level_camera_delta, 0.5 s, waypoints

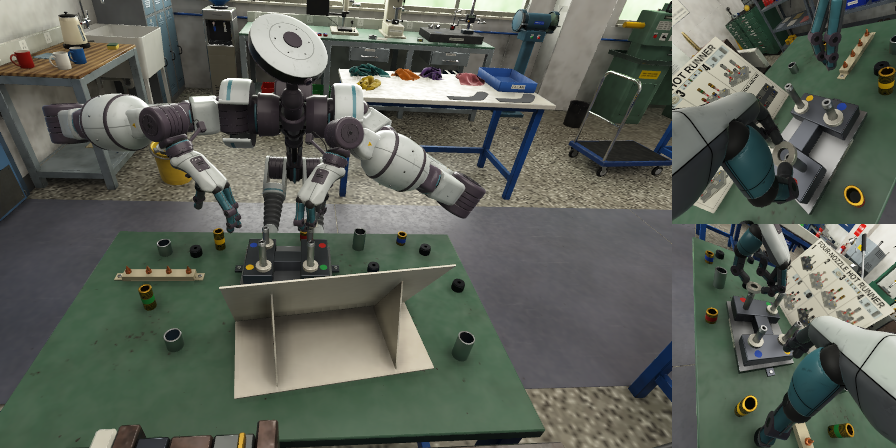R -281 574 815, 0 100 0, 81 0 -59, 119, tips 22 -13 152, 33 128 154, 9 129 154. L -28 593 815, 0 100 1, 44 -1 90, 18, tips 25 -31 133, 25 -84 135, 8 -55 82. Base. Camera 717, 4 58 81, 100 -6 0

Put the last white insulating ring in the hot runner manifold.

R498508506500500500463t499520501i500479501m500477500 L500519499508500496485t500497499i501504499m500500500 B500500500
